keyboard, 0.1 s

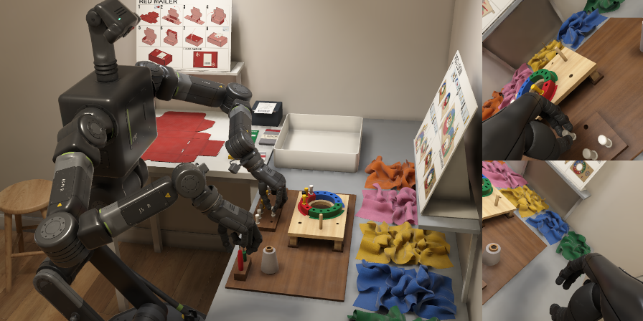R -43 829 1150, 0 100 0, 100 0 -5, 30, tips 15 24 124, 23 69 126, 6 69 125, -10 40 66, -21 39 59. L 52 979 1567, 0 100 0, -93 0 36, 3, tips 15 -37 124, 24 -55 126, 6 -56 125, -10 -40 64, -21 -39 57. Base. Camera 1039, -2 46 89, 100 5 0

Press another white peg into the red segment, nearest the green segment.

R> x1 L> a1 r12 x3 ring 0 0 -1 little 0 -1 -1
